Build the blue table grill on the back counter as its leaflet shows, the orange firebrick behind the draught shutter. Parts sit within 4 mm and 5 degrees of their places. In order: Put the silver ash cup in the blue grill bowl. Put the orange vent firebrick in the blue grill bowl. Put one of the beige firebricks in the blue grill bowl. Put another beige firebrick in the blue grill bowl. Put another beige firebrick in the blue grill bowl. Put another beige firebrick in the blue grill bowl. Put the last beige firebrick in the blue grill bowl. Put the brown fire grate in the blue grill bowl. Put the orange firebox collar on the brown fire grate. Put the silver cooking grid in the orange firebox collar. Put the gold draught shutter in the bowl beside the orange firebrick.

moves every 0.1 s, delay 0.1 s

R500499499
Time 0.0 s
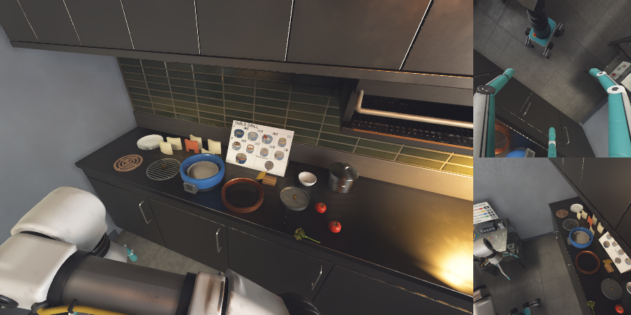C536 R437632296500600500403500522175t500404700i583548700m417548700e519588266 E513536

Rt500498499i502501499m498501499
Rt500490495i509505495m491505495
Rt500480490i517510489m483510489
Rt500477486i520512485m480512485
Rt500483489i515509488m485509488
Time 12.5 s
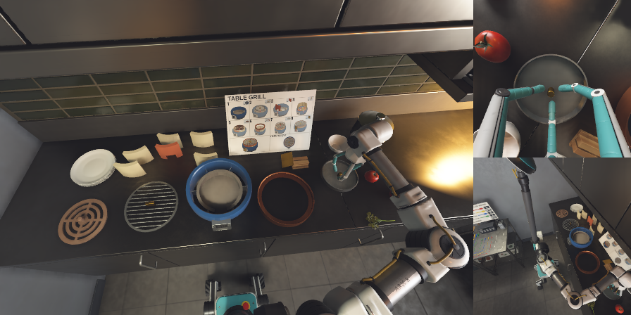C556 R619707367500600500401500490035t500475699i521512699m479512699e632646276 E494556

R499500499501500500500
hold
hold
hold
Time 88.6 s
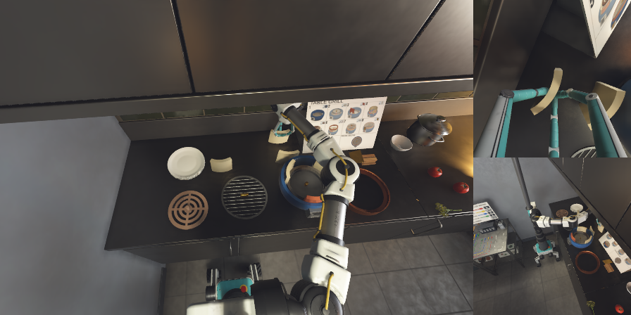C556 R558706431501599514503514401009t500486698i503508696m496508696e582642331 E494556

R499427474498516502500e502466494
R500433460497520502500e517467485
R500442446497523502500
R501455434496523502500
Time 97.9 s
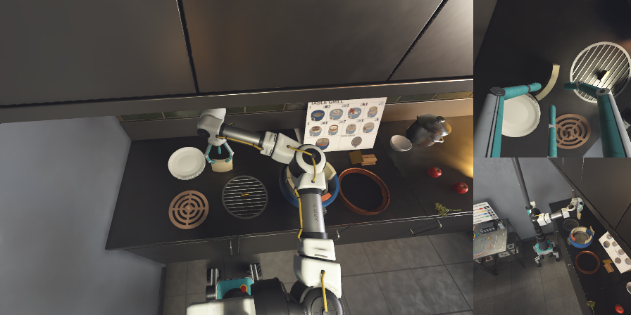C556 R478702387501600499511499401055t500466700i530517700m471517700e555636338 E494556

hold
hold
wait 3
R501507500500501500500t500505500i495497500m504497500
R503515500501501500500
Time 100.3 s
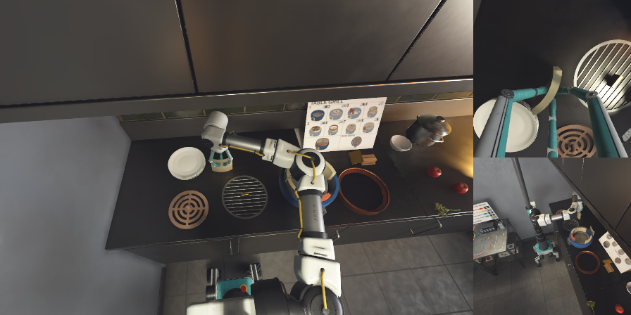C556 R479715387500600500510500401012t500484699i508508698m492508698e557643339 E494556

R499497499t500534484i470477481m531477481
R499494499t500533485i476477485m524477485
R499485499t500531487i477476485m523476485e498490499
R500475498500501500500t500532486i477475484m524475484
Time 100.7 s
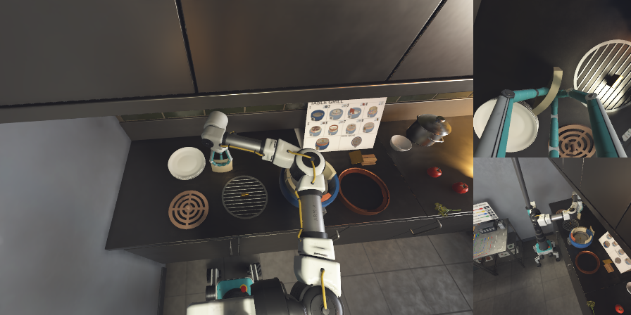C556 R479714387500600500510500401008t500486699i505508697m496508697e557642338 E494556

R506464498500505500500i477474484m523474484
R514456498500512500500
R527457499500524501500i478474485m522474485
R539463500500536500500e532482490
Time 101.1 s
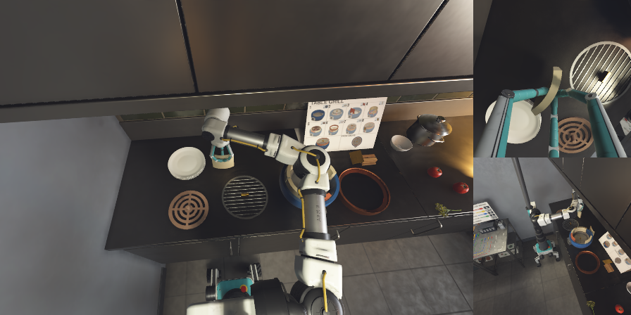C556 R483701387500600500497500400008t500485699i505507697m496507696e561635337 E494556

R548470500500545500500e538482488
R553473500500549500500t500534485i479474485m521473485e539482487
R554474499500550500500
R554473499500550500500i480473485m520473485
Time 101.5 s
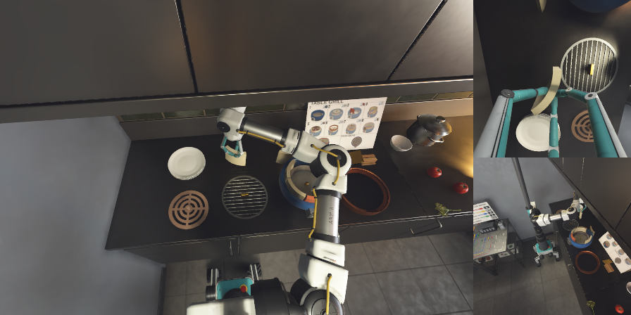C556 R500692388499600501446500416008t500485699i505506697m496507696e574630332 E494556

R554474499499550500500
R554474499499549500500i481473486m519473486e535489482
R554474500499549500500e532486481
R553474499500550500500i482473486m517473486
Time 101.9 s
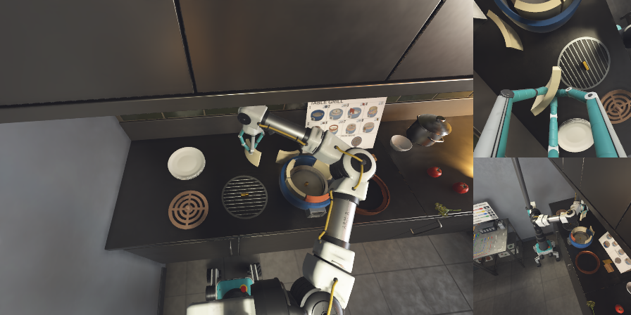C556 R519684388499600500409499459008t500484699i505506697m497506696e586625326 E494556

R553473499500550499500
R554474499499550499500i483473486m516472486
R554477500499549499500e525493481
R555480500500550500500t500536484i484473487m515472487e526494480
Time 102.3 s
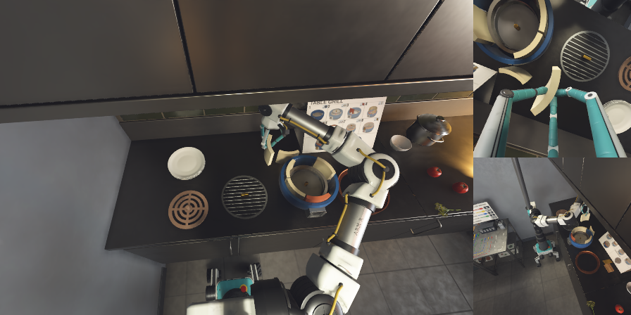C556 R537676388499600500401499516008t500483699i505505697m496505696e596622320 E494556

R556485499500550500500e526496480
R557488499500550500500e525498480
R557493499499549499500i485473488m513472488e523501481
R558497499499549499500e522503482
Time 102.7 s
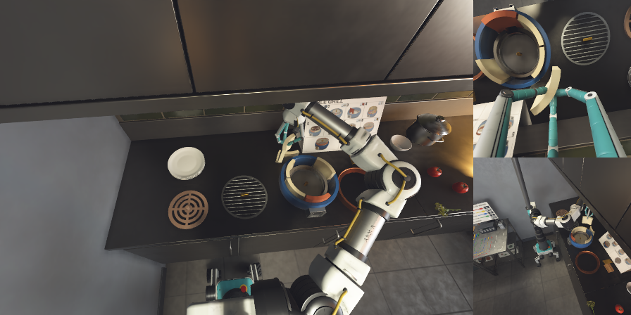C556 R556673389499600500427499568007t500483699i505505697m496505696e604621313 E494556

R557502500499549499500i487473488e521505483
R555506499500548499500
R546508499500541499500
R535508499500532499500
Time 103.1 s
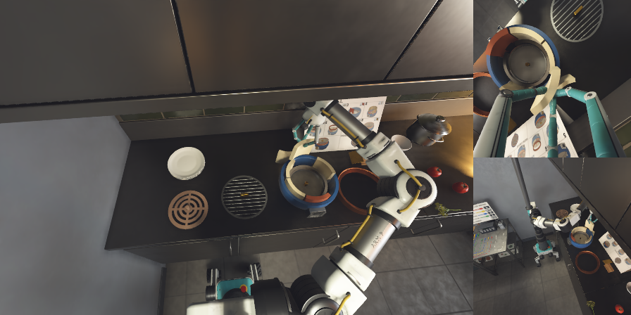C556 R575675389499600500473500596007t500483699i505505697m496505696e611623307 E494556

R520505499500519500500
hold
hold
hold
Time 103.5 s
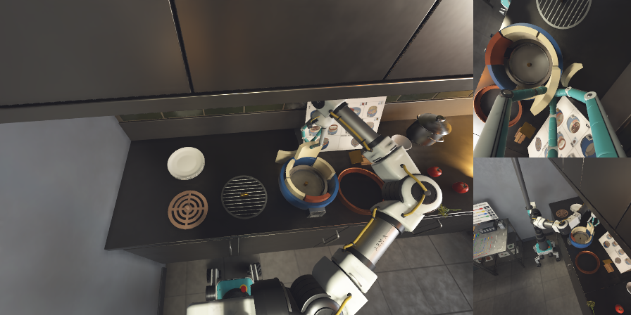C556 R580677389499600500490500599007t500483699i505505697m496505696e613624305 E494556

hold
hold
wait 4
R500507501500502500500t500538483i487473488m512473488
R500517504499503500500
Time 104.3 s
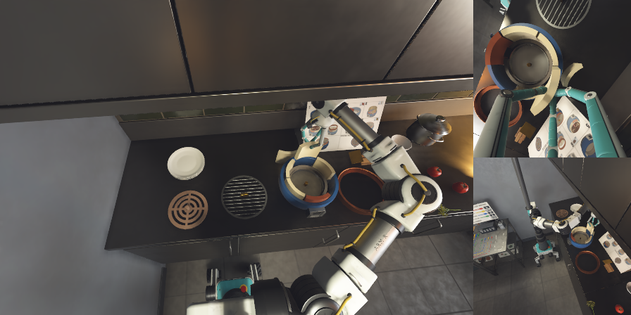C556 R580677390499600500490500600007t500483699i505505697m496505696e613624306 E494556

R501529504
R500535503e504514501
R499533500e505512499
R499526498
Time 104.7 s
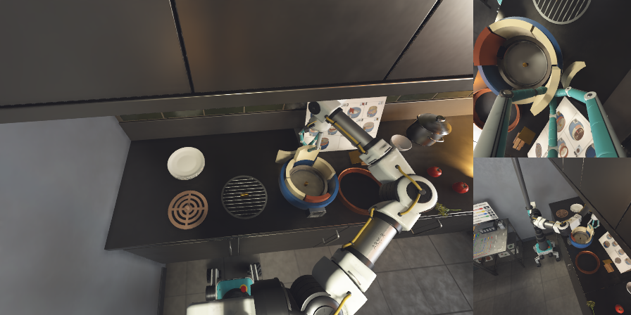C556 R580689391499600499492501600007t500483699i505505697m496505696e614628306 E494556

R499515498
hold
hold
hold
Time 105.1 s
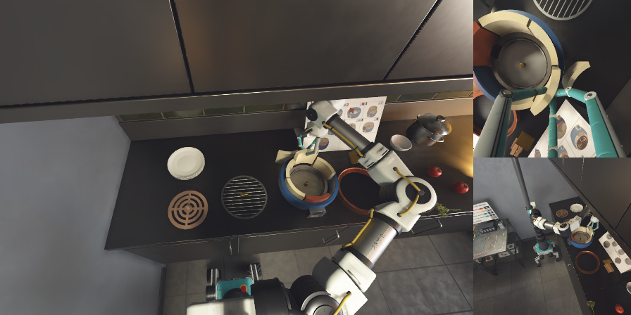C556 R580693391499600499492501600007t500483699i505505697m496505696e615630306 E494556

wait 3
R498499499
R498501499500500501500
R498503499
R499503499
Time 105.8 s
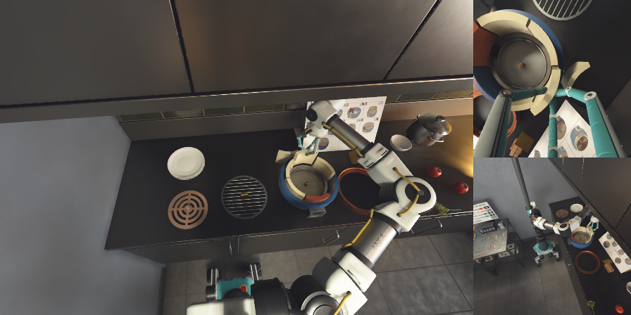C556 R580694391498600499492501600007t500483699i505505697m496505696e615630306 E494556

R499504499
R499504498
R499504498
R499504498t500539482i488473489m512473489
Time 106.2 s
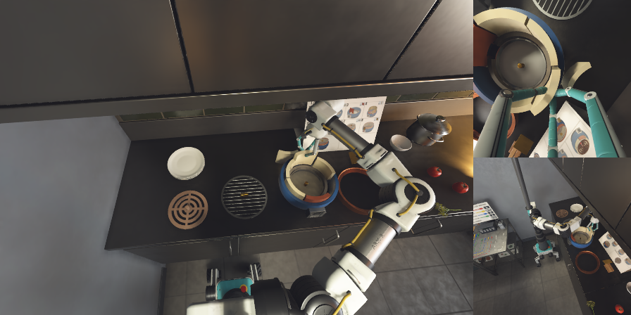C556 R580696391498600499492501600007t500483699i505505697m496505696e615631306 E494556

R499504499
R499504498
R499504498
R499504498
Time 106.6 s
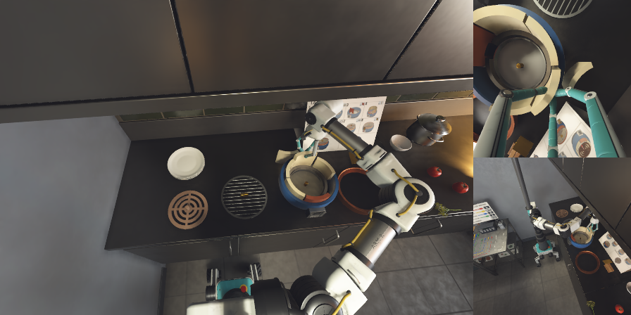C556 R580698391498600499492501600008t500483699i505505697m496505697e616632306 E494556

R499504498
R499504498
R499504497
R499504497
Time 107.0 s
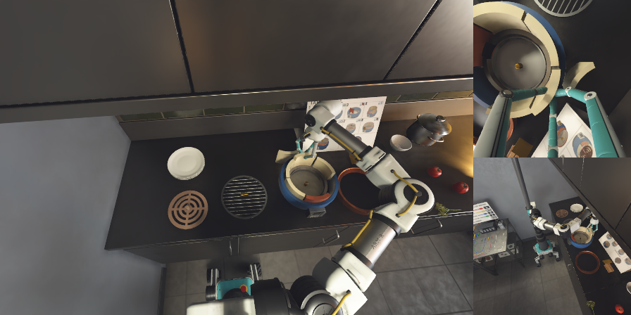C556 R580701391498600499492501600008t500483699i505505697m496505697e616633306 E494556

R499504498
R499504499
R498504499
R498504498
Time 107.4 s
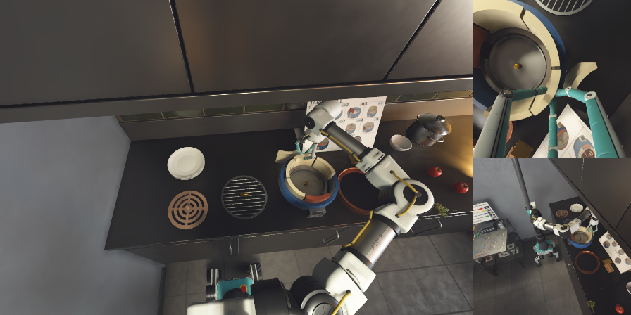C556 R580703391498600499492501600008t500483699i505505697m496505697e616634306 E494556

R498504498
R499505498
hold
R499497498
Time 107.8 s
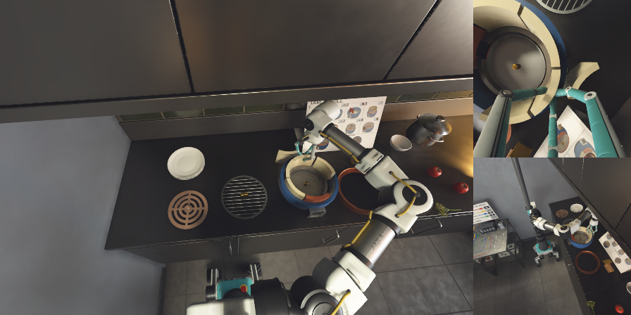C556 R580705391498600499492501600008t500483699i506505697m496505697e617635306 E494556

hold
hold
hold
hold
hold
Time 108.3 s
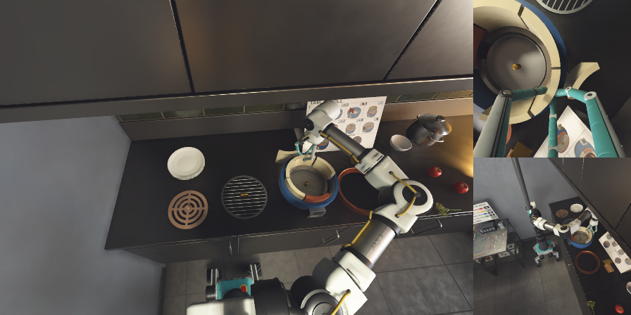C556 R580705391498600499492501600008t500483699i506505697m496505697e617635306 E494556

Rt500538483i487477490m513476490
R499498499t500519493i493490496m507490496
R499497499t500499500i500499500m500499500
R499496499i501500500m499500500
R499493499t500499500i501500500m499500500
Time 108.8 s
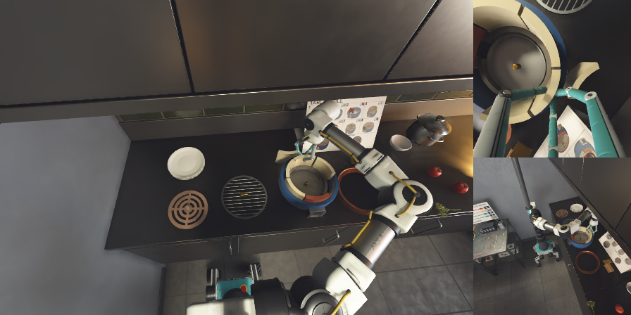C556 R580704391498600499492501600011t500480699i507506698m495506697e617635306 E494556

R498482499t500499500i502500500m498501500
R495471501t500498500i503501500m497501500
R480467512499502498500t500491500i514507501m485506501
R464472524497503497500t500484500i518509502m481509502
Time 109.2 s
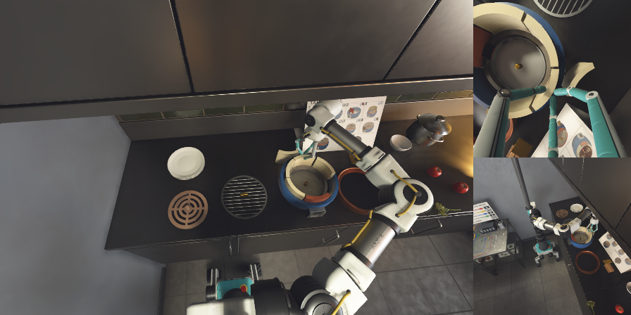C556 R579697392498600499493501600023t500476699i513509698m489509698e614632308 E494556

R453488532495505495500i517508501m482508501e444486545
R454506532494505495500t500495500m490505501
R468518521495505495500t500501500i504502500
R483523510497504497500t500502500
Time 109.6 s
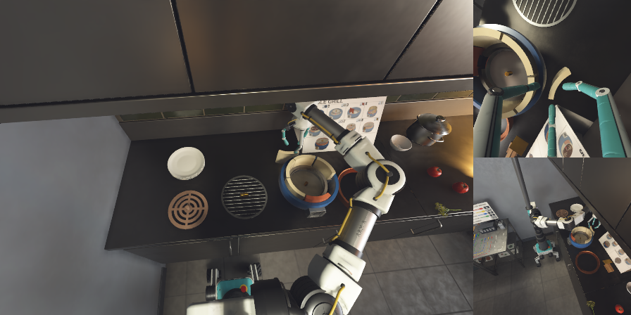C556 R565697402503600492498508600056t500464699i529517699m471517699e597629321 E494556

R495517502
R500509499
hold
hold
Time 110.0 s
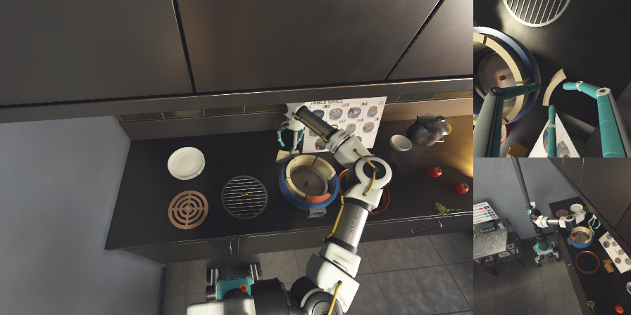C556 R564701403504599491501509600055t500465699i529517699m471517700e595631323 E494556

hold
hold
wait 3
R501508500498500499500t500505500i496498500m504497500
R503516501496500498500
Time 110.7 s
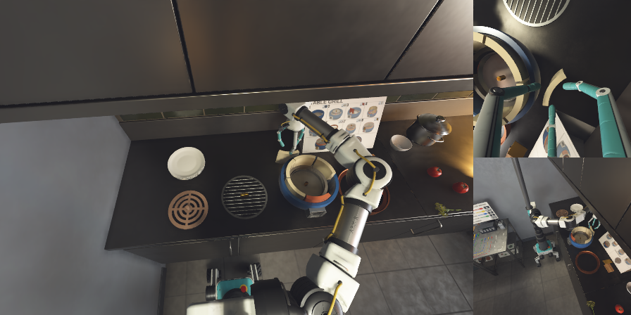C556 R564702403505599491501509600053t500467699i528516699m472516700e595631323 E494556

R503523501t500505500i496498500m504497500
R502524501t500505500i496498500m504498500
R501523499t500503499i496498499m505497499
R500520498t500513497i484491496m517491495e500509502
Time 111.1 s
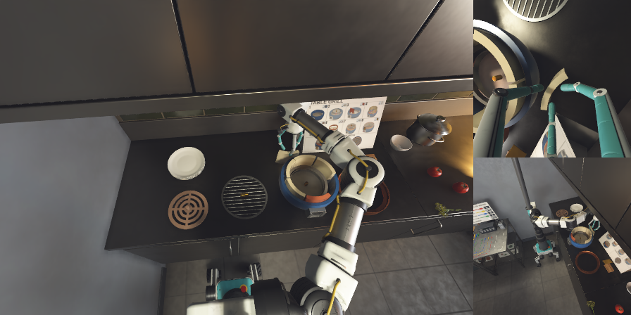C556 R566710403506599487501513599039t500474699i523513699m478513699e593635325 E494556

R499514498t500502500i498499500m503498500
Rt500508499i490494498m509495498
Rt500494502i507504502m491505503
R499499499
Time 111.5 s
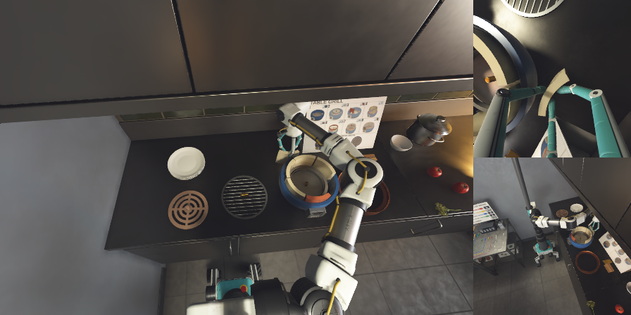C556 R566714403506599487501513599023t500479698i514508697m486508698e594636325 E494556

Rt500493502
Rt500499500
Rt500507500i495497501m506496500
R499499498t500513500i491494501m511493500
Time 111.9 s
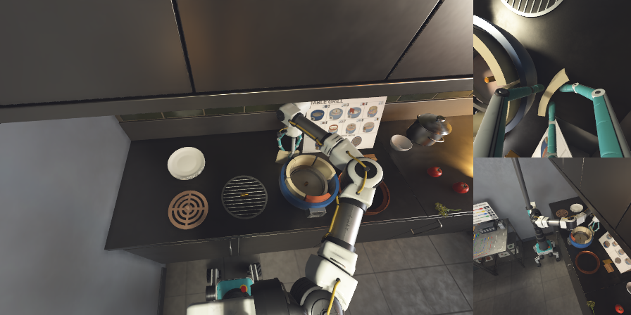C556 R566714403506599487501513599034t500476700i520512699m480512700e594636325 E494556

Rt500513500i490494500m511494500
Rt500503498i496498498m504498498
R499500499t500513493i484490491m515490491
Rt500524488i473483484m527483484
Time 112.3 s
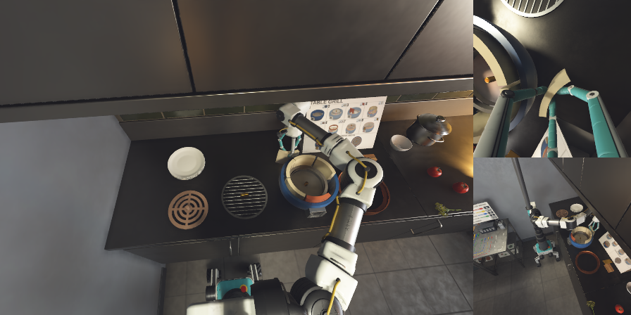C556 R566714403506599487501513599014t500483699i509507697m491507697e594636325 E494556

R499498499t500529488i470481483m530481483
R499495499t500531488i472480484m528480484
R499491499t500530488m528479484
R499484498
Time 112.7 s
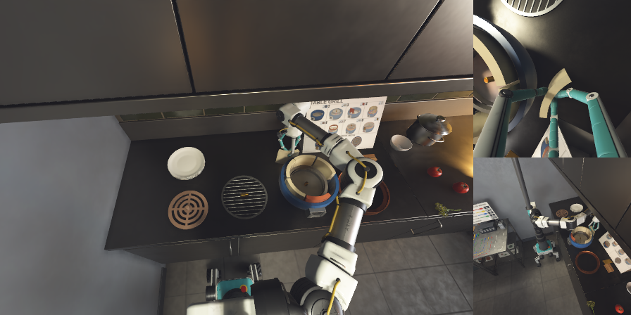C556 R566714403506599487501513599008t500485697i504508695m496508696e594636325 E494556

R498473498
R499460498
R499445499e490479500
R499433499e486474500
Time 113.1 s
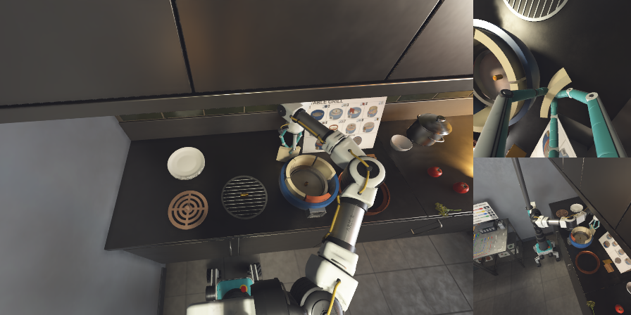C556 R566703403506599488501512599008t500485697i504508696m497508696e593632324 E494556

R499425498e482471501
R499422496e480470500
R507431486500494501500
R520450469501483502500
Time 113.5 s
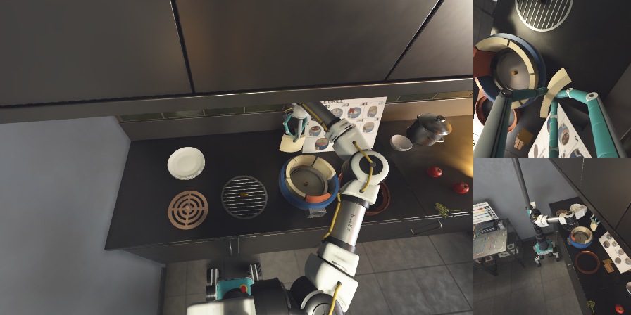C556 R567679402506599488499512599008t500485697i504508696m497508696e589622323 E494556

R534471453502472503500
R544486443503465504500
R547494438503462504500e570515444
R547497436503461503500e565519440
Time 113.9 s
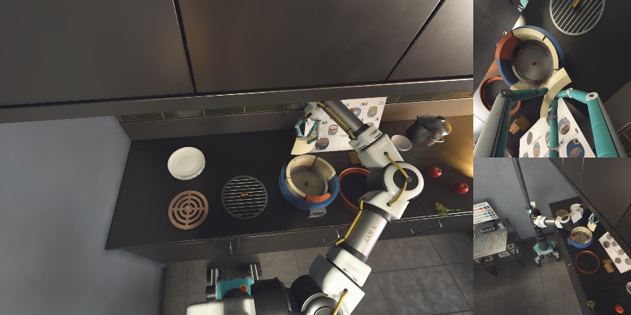C556 R580672386505600493464508593008t500485697i504508696m497508696e610623308 E494556

R546497436503461502500e558523439
R545497436503461502500
R543500439503462501500
R540505444503465501500
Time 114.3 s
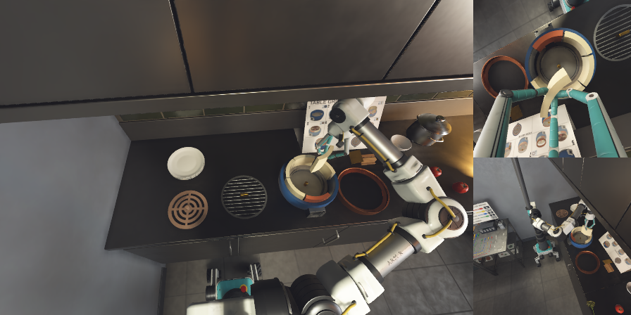C556 R595672366504600501426503567008t500485697i504508696m497508696e628631287 E494556

R533508453502471500500
R525508464502478500500
R515506477501485499500
hold
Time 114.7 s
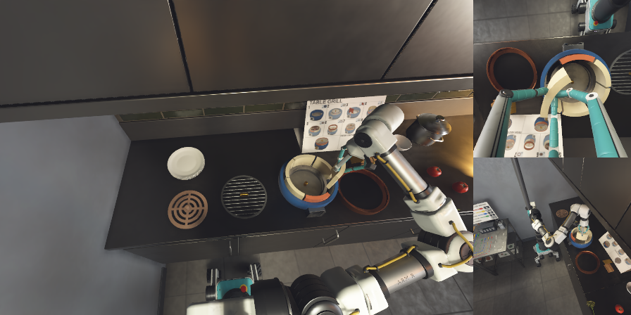C556 R605676354503600505410501543008t500485697i504507696m497508696e636641274 E494556

R501499495
hold
hold
hold
hold
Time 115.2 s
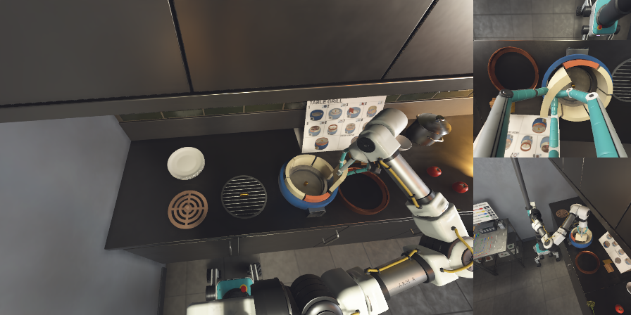C556 R606676353504600505409501541008t500485697i504507696m497508696e637642273 E494556

hold
R499498498
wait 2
R500507497
R502518496500501499500
R502530496
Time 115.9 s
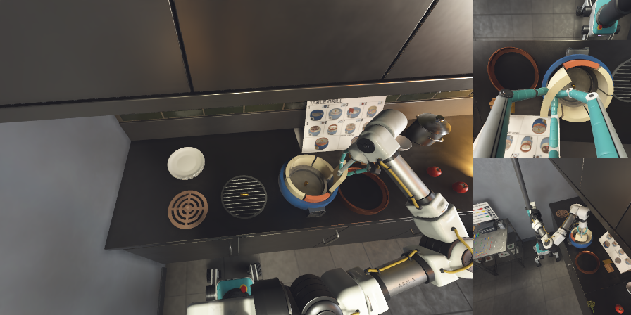C556 R606679352504600505409502541008t500485697i504508696m497508696e637643272 E494556

R502536497
R500534498
R499527498
R499516498
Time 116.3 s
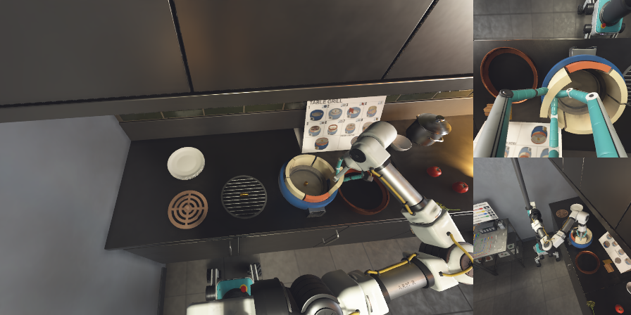C556 R607691352505600504409502542008t500485697i504508696m497508696e638647269 E494556

hold
hold
hold
hold
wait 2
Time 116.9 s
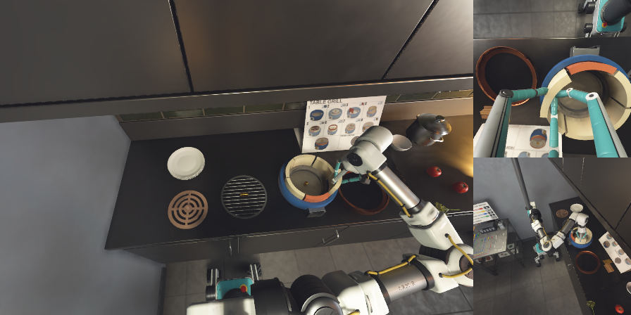C556 R607693352504600505409502542008t500485697i504508696m497508696e639648268 E494556

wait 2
R498499499500500499500
R498501499498499497500
R498503499498499496500
R498504499
R499505499499500498500
